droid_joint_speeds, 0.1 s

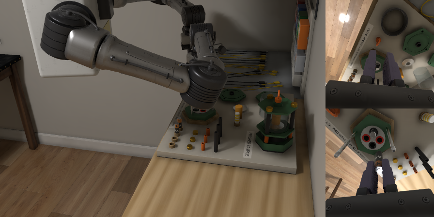R joints 68 9 -84 104 69 -98 43, 400 64 180, -1 0 -100, 77 -64 0, 13. L joints 74 59 -89 131 76 -85 -12, 380 242 197, 0 0 -100, 99 10 0, 17. Torso joints 533. Base. Camera 339 -1117 728, -6 87 -48, 100 4 -6

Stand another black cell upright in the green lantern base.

[-0.20, 0.01, -0.20, -0.18, -0.25, 0.25, -0.11, 1.00, 0.01, 0.00, 0.00, 0.02, 0.01, -0.01, 0.01, 0.82, -0.006, 0.000, 0.000, 0.00]
